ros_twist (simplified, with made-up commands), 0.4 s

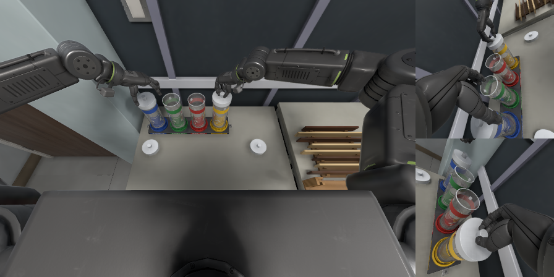R 551 -61 208, 1 1 -100, 63 78 1, 12, tips 13 26 104, 18 51 105, 3 52 105, -11 46 102, -24 48 92. L 480 219 262, 0 0 -100, -62 79 0, 75, tips 13 4 104, 18 -83 106, 4 -83 105, -11 -83 102, -23 -84 88. Base. Head 0 63. Camera 117 1 648, 45 0 -89, 0 -100 0

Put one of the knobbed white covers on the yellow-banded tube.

right_twist: {linear: {x: 0.001, y: 0.001, z: -0.022}, angular: {x: 0.00, y: 0.00, z: 0.00}}
right_gripper: {position: 0.000}
right_thumb: {thumb_x: 0.000, thumb_y: 0.000, thumb_z: 0.000}
right_index: {index_x: 0.000, index_y: 0.000, index_z: 0.000}
right_middle: {middle_x: 0.000, middle_y: 0.000, middle_z: 0.000}
right_ring: {ring_x: 0.000, ring_y: 0.000, ring_z: 0.000}
right_little: {little_x: 0.000, little_y: 0.000, little_z: 0.000}
left_twist: {linear: {x: 0.000, y: 0.000, z: 0.000}, angular: {x: 0.00, y: 0.00, z: 0.00}}
left_gripper: {position: 0.075}
left_thumb: {thumb_x: 0.000, thumb_y: 0.000, thumb_z: 0.000}
left_index: {index_x: 0.000, index_y: 0.000, index_z: 0.000}
left_middle: {middle_x: 0.000, middle_y: 0.000, middle_z: 0.000}
left_ring: {ring_x: 0.000, ring_y: 0.000, ring_z: 0.000}
left_little: {little_x: 0.000, little_y: 0.000, little_z: 0.000}
cmd_vel: {linear: {x: 0.000, y: 0.000}, angular: {z: 0.000}}
head: {pan: 0.00, tilt: 0.00}
